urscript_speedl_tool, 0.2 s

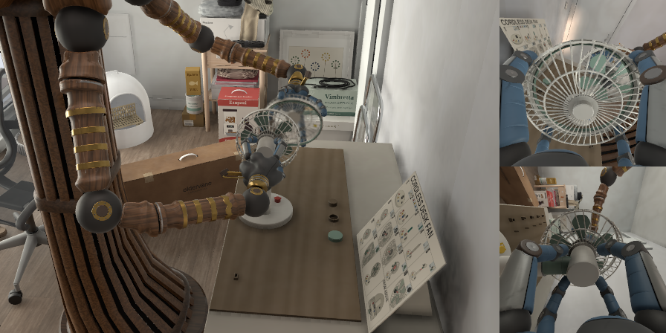R 48 828 1463, 13 -1 99, 71 -70 -9, 80, tips 0 -50 179, 50 0 179, 0 50 179, -49 0 179. L 151 824 1678, -12 24 -96, -39 -90 -18, 195, tips 0 115 175, 114 0 175, 0 -113 176, -114 1 175. Base. Camera 1886, 0 52 86, 100 0 0

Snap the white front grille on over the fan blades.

speedl(in_tool([0.000, 0.000, 0.000, 0.00, 0.00, 0.00]), a=5) # right
rq_move(150) # right
set_thumb([0.000, 0.000, 0.000]) # right
set_index([0.000, 0.000, 0.000]) # right
set_middle([0.000, 0.000, 0.000]) # right
set_ring([0.000, 0.000, 0.000]) # right
speedl(in_tool([-0.201, 0.099, 0.121, -0.62, 0.22, -0.49]), a=5) # left
rq_move(3) # left
set_thumb([0.000, -0.011, 0.005]) # left
set_index([-0.015, 0.005, 0.000]) # left
set_middle([0.001, 0.015, 0.005]) # left
set_ring([0.016, -0.001, 0.000]) # left
set_base([0.000, 0.000, 0.00])
